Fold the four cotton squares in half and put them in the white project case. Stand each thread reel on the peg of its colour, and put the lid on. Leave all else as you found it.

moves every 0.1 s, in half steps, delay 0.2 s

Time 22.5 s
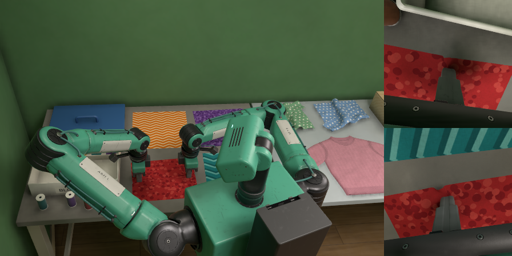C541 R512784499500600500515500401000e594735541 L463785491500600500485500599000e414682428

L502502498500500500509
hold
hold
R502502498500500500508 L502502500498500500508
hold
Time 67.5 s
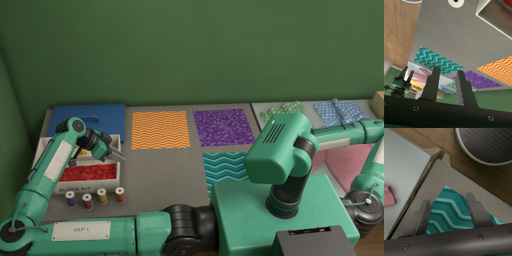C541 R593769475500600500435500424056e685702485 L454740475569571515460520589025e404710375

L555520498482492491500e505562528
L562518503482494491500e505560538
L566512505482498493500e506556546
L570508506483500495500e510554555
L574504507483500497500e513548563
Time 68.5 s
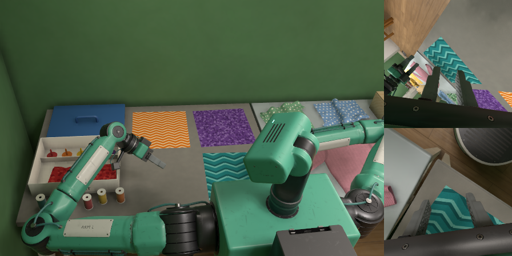C541 R593769475500600500435500424056e685702485 L490748478575566497457551574025e408736397

L575490497490506512500e520494580
L572490493491504516500e522490577
L567490490493504518500e524482575
L563492489495504519500e523474571
L557492488495502519500e527468570
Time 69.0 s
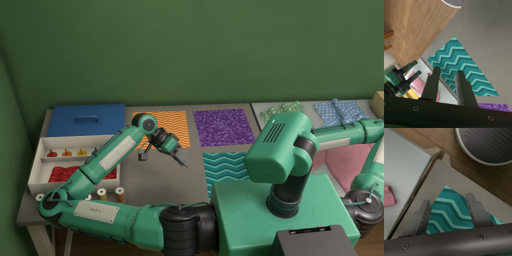C541 R593769475500600500435500424056e685702485 L510746478565574486454554571025e414736419

L551492489498500521500e526464564
L547494488500500522500e527456562
L540496485500500522500e529452558
L534498486500498524500e530452554
L528498487502498524500e529450548
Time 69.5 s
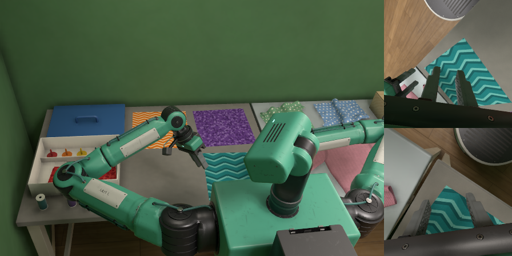C541 R594769475500600500435500424056e685701485 L525744475549586483445545570025e421726438

L524498488504498522500e525450540
L520500488506496521500e527448536
L514500489506496521500e528450532
L510500490506496521500e525452528
L507500493505496519500e527450524
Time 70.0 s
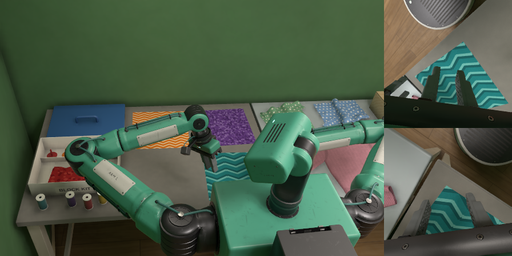C541 R594769475500600500435500424056e685702485 L532745472529595487434529570025e428712450

L505500495507494517500e522456519
L503500493507494517500e521460517
L501500494507496515500e519462513
L499500496506496513500
L497500496506496511500e516472507
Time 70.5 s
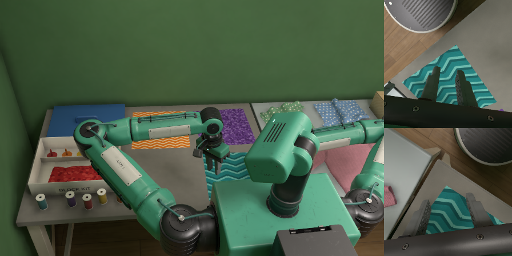C541 R594769475500600500435500424056e685702485 L533745470511599494427513568025e435698456

L498500498506496509500
L498498498503498508500e511478504
L497498496503498508500
L497498496503498506500
L500498498
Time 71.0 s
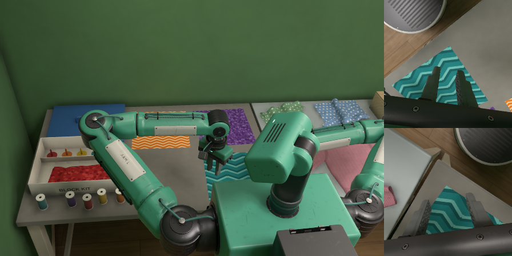C541 R594769475500600500435500424056e685702485 L533745470502600499425502566025e439691458

hold
hold
L500502498500500500503
R500504498 L500516498
R500510500 L500534498500500500506e503512504
R502518500 L500554498
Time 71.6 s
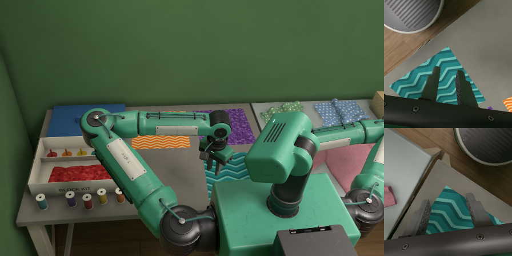C541 R594769475500600500435500424056e685702485 L532746470500600500424500565028e440689459

R502522498 L500568498502500500508
R502524498 L500576498
R502524498 L500576498500500502507
R502524500 L500576498
R502524500500502500497 L502574500500500500505
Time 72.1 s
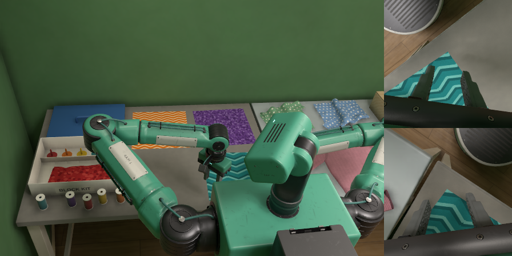C541 R594775475500600500435500424056e685705485 L532761470500600500424500565042e440697461

R500522498 L500566498e505538505
R500520498 L500554498e503530504
R500516498 L500536498e500522502
R502512498 L500520498e500510502
R500510498 L500512498e502508500
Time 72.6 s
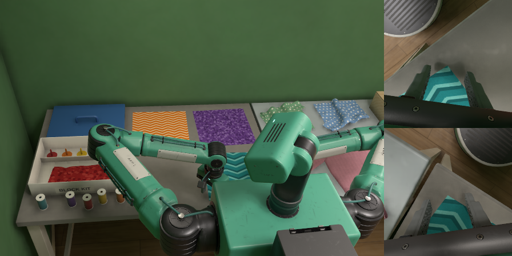C541 R594782475500600500434500424053e685709486 L533781470500600500424500565054e441709463

R500510498 L500510498
R500508498 L500510498
R500506500 L500506500
hold
hold
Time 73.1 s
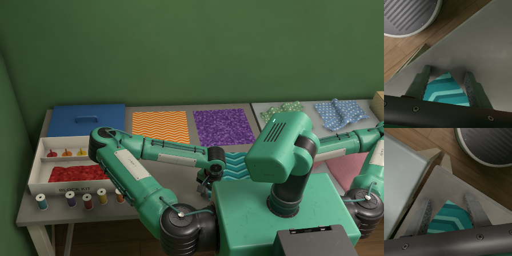C541 R595785475500600500435500424053e684711486 L533785470500600500424500565054e442711463

R500504500500500500489 L500504500502500502488
R500502500500500500479 L500502500502500502478
R498502498
hold
hold
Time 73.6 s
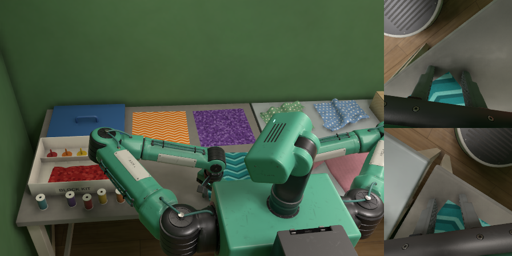C541 R595785475500600500435500424032e684711486 L533785469500600500424500565033e442711463

R498502498500500500492 L498500502502500502491
R496502499 L500500502
R494502499500500500492 L502500502502498500492
R491502497 L504502501
R492502499502500502493 L506502501500500500493
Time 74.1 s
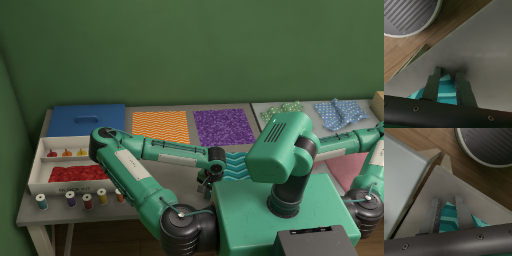C541 R594785475500600500435500424017e684711486 L533785469500600500424500565016e442711463

R492502499
R492502501500500500495 L507502503502500500495
R492502499 L507502503
R494502501
L504500501
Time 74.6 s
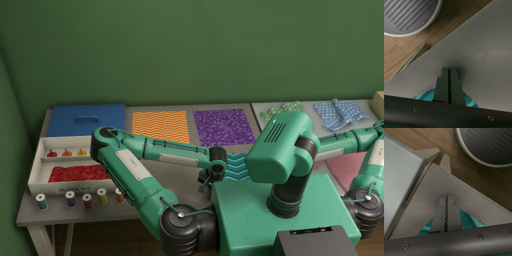C541 R593785475501600500435500424001e682711487 L534785470500600500424500565002e443711464

hold
hold
hold
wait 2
R496492503500494502500 L500490502500506500500
R497480505500486502500 L501480504500514500500
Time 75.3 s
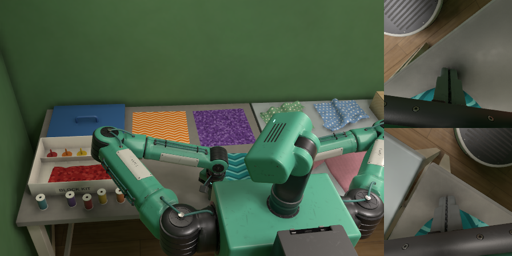C541 R593785475501600500435500424001e682711487 L535785470500600500424500565002e443711465

R499472506502484500500e502474500 L499472506500516500500
R499466508502482500500 L499466506500518500500
R498462513500480500500 L498462513500520500500
R499460518500480500500 L499460518500520500500
R498460523500478500500 L498460523500522500500e500470498
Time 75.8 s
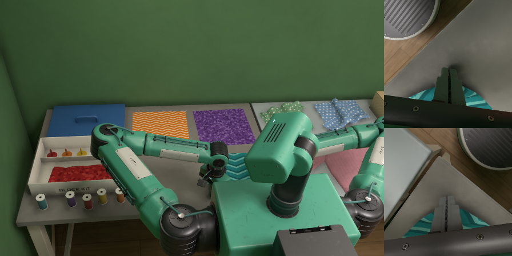C541 R592779477500600500444500417001e682706487 L535779472500600500433500574002e443708464

R497458529500474500500 L497458527500526500500
R498460535500472500500 L498458533500528500500
R497460539500470500500 L497460539502530502500
R496464545502468500500 L496464545502532502500
R495466552502466500500 L497466551500534500500
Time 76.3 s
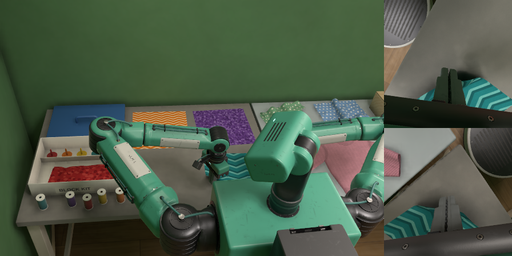C541 R592768485500600500465500406001e683700486 L534768479500600500451500587002e443701464

R496472556500464498500 L496472556498536500500
R494472570500462500500 L495472572500538500500
R493484566498462500500 L495484564498538500500
R497496562500462500500 L496496560500540500500
R496502558502462500500e483502509 L496500558502538500500e519504513
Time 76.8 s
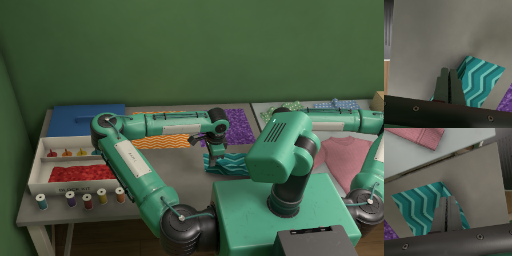C541 R591760500500600500497500400001e682697486 L533760494500600500482500598002e445698465

R496508556502462500500 L494506558502538500500e516506511
R496514556500464500500 L494514556502536500500e517516513
R496522556500464500500 L495524554500534500500e517518513
R495530552500466500500 L495532550500534500500
R496532543500470500500 L498532543500532502500
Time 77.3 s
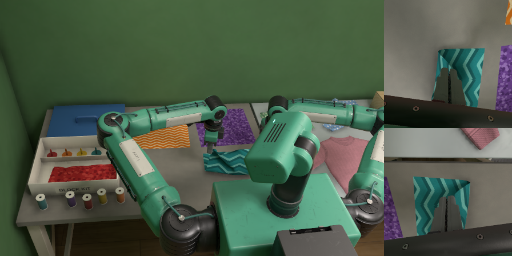C541 R590761516500600500533500406001e678698489 L532761511500600501518499598002e449700468

R498530533502472500500 L498530535500528502500
R499532527502474500500 L497532529502526500500
R498534523502476500500 L496534523502524500500
R498534521502478500500 L498534521500522500500
R497532515500480500500 L499532514500520500500
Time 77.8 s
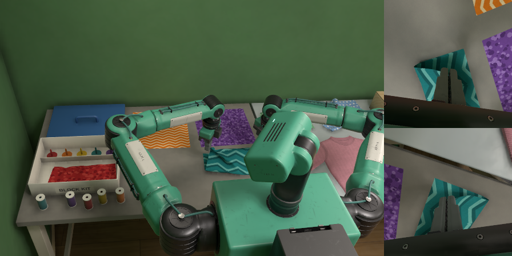C541 R589770528500600499559500419001e673704492 L531771523500600500546500589002e454705471

R497542519500474500500 L497542519500526500500
R499550516500474500500 L497550517500526500500
R499518506502486502500 L501516506502514500500
R502508498 L499506496
L499500496500504500500
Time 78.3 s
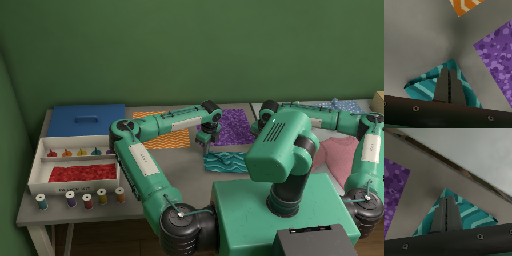C541 R588780533500600500573500432001e671709494 L531780528500600500562500578002e456711473

R500498498500500500500 L500498498500502500500
Le505492503
Re492496503
hold
hold
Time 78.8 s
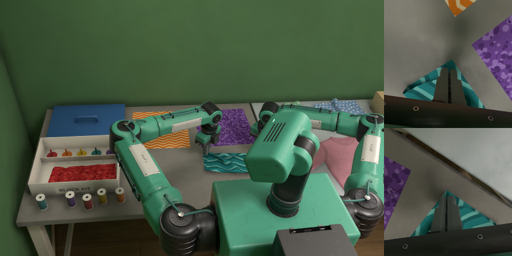C541 R588781533500600500576500435001e671710493 L531781528500600500565500576002e456711473

hold
hold
R498496498
hold
hold
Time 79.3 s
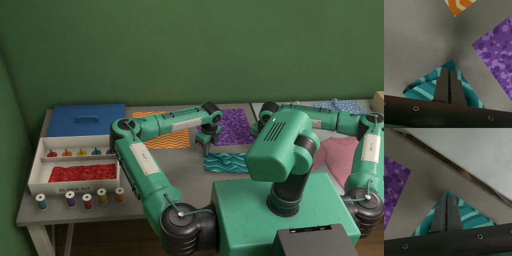C541 R588781533500600500576500434001e671709494 L531781528500600500565500576002e456710473

hold
R500496502 L498496502
R499494504 L497494507
R499492506 L497492509
R499492506 L498492511
R501498504 L499498508
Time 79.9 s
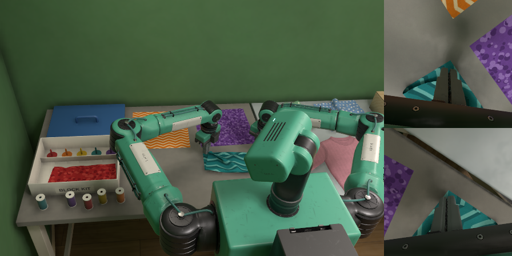C541 R588780534500600500575500434001e670709494 L530781529500600500565500576002e457710473

R500504502 L499504506
R500508502 L499508504
R498510502 L499510504
R498508500 L500510502
R500506500500500500516 L500506500500500500516
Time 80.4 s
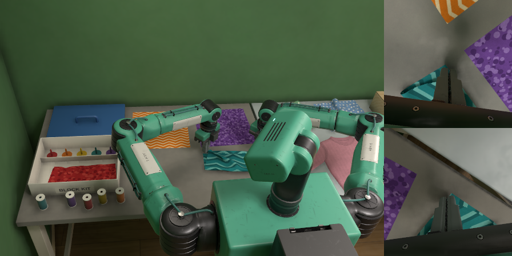C541 R588781536500600500576500434001e670709494 L530782532500600500565500576002e458710474

hold
hold
hold
R499498496500500500518 L500496498502500500518
hold
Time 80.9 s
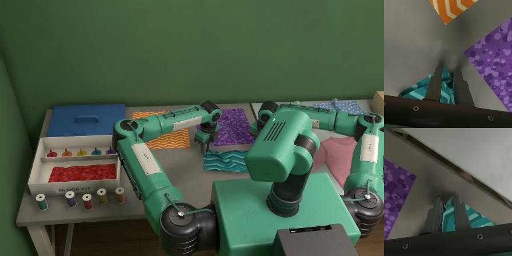C541 R588783536500600500576500434017e669710494 L530783532500600500565500576018e458711474

L498498498500500500500
hold
R500496498500500500519 L499498496500500500518
hold
hold
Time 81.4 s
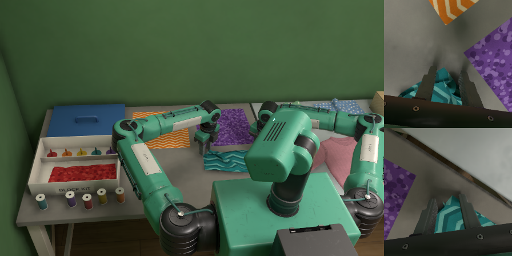C541 R588783536500600500576500434045e670710494 L530783532500600500565500576046e458711474

R502498498
R502498498502500500504 L500498498500500500504
hold
hold
hold
R501494496500504500500 L499492494500494500500
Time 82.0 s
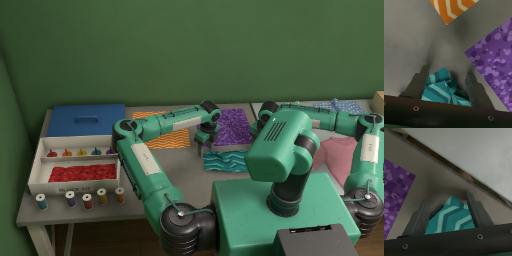C541 R588783536500600500576500434058e670710494 L530783532500600500565500576058e458711474

R503486491500512500497 L498486490500488500500
R503478485500520500500 L497478484500478500497
R505472481500528500500 L496474480500470500500
R504474479500534500500e506486497 L496476476500466500500e494496499
R504482477500536500500e506488497 L498482476500464500500e488496492
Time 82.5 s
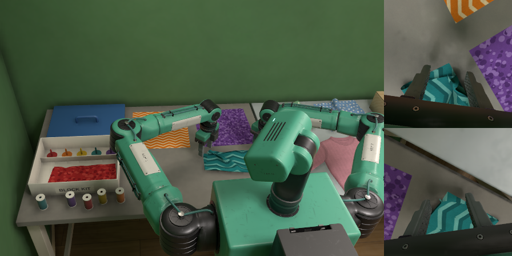C541 R589779534500600500567501426055e671709493 L530779530500600500555500584055e457710473

R502492475498536500500e504494497 L500490476502462498500e491494495
R502496477498536500500 L500498476500462500500
R502498477500538500500 L500500478500464500500
R502502475500538500500 L502502477500464500500
R502502475500536500500 L502500475500464500500
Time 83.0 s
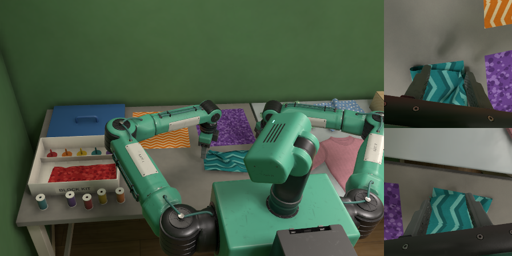C541 R590776528500600500538500407055e674706492 L529777524499600500522500597055e453708471

R500502476500536500500 L502500475500464500500
R500500476500536500500 L502502475500464498500
R502500475500538500500 L502502475500464498500
R502500477500538500500 L500500478500464500500
R502500477498536500500e502500500 L502500477500464500500e497494496
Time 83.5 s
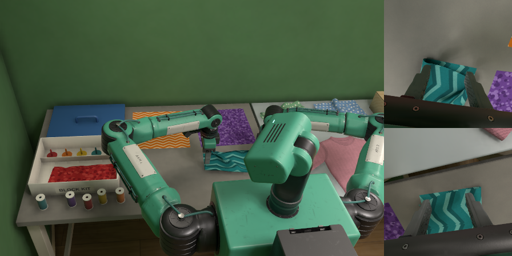C541 R590777522500600500503500400055e676707491 L530778517500600500487500599055e451709470

R500500476498536500500e500496500 L502502477500464500500
R500500476500536500500 L500500476500464500500
R502502475500536500500 L500502476500464500500
R502502475500538500500 L502502475500464500500
R502502477500538500500 L502502477500464500500
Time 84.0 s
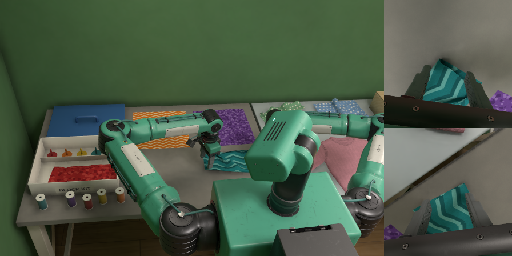C541 R591778516500600500467500405055e678706490 L530778511500600500454500589055e449707468

R502502477500536500500 L502502477500464500500
R500500480500530500500 L500500480500468500500
R499498482500524500500 L501500484500476498500
R500498488500516500500e498496500 L500500490500486498500
L499498494500494500500
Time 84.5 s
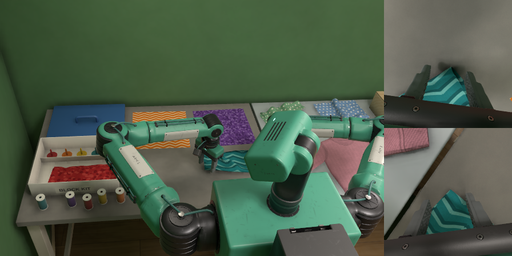C541 R591778510500600500439500421055e680708489 L531779506499600500428499569055e447708467

R500498498500502500500 L499498496
R500498498
hold
hold
R501502496 L498502500
R501508496 L497508505
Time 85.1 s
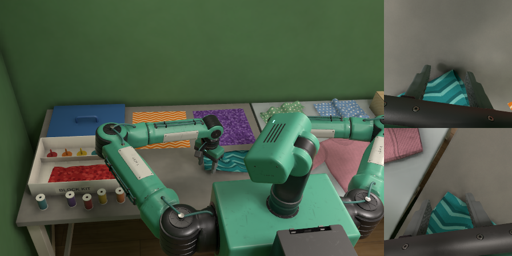C541 R591779509500600500434500425055e680707488 L531779505500600500425500566055e446710467

R501514494 L495514507
R501516494 L493516507e502502502
R501514496 L495514505e500502500
R501512496 L498512502
R500510498 L500510500
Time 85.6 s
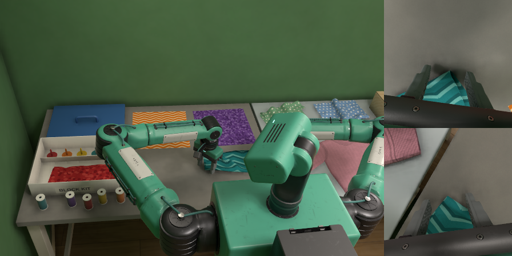C541 R591782508500600500434500425055e680709488 L530782506500600500425500566055e446710467

R500508498 L500508498
R500506498 L500506498
R500504498 L500504498
R500502498 L500502498
hold
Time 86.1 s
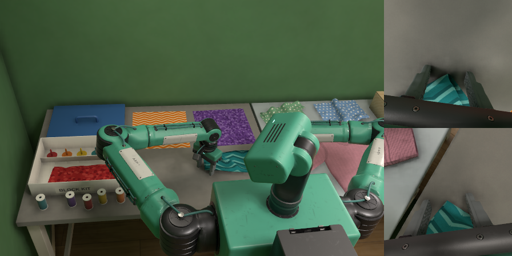C541 R592785508500600500434500425055e680710488 L529785507500600500425500566055e447712467

hold
R500502498500500500487 L500500498500498500487
hold
hold
hold
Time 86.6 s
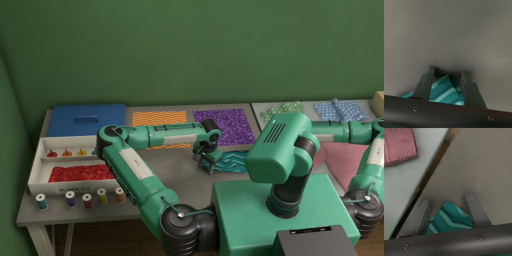C541 R592785508500600500434500425044e680710488 L529785507500600500424500565042e447712467

R500502498500500500490 L500500498500500500490
hold
L502500500
hold
R498500498500500500492 L502500500502500500492
R496500499 L504500499
